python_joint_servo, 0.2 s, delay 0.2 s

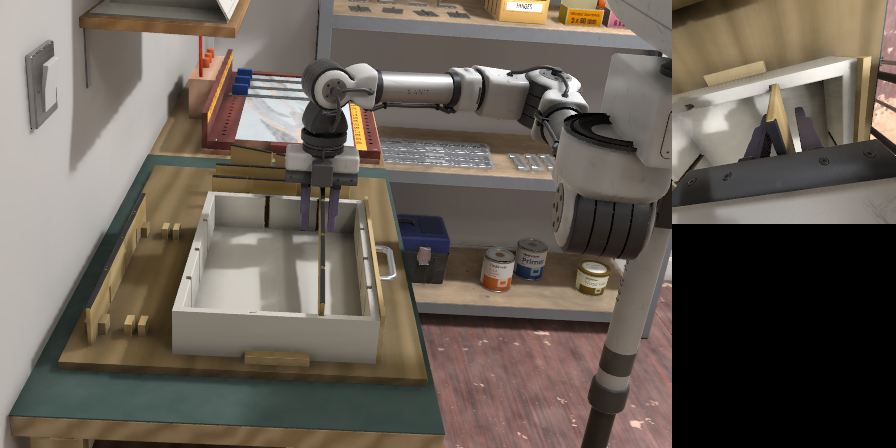R joints 95 95 -84 115 -82 93 -73, 594 -264 56, 0 0 -100, -100 -6 0, 30. Torso joints 608. Base. Camera 555 953 602, 1 -91 -41, -100 -4 7
arm.servo_j([1.651, 1.665, -1.470, 2.006, -1.439, 1.624, -1.272])
arm.gripper.move(0.030)
torso.move(0.608)
base.move(0.000, 0.000, 0.000)

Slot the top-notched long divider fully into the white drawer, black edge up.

arm.servo_j([1.653, 1.709, -1.404, 1.992, -1.373, 1.666, -1.275])
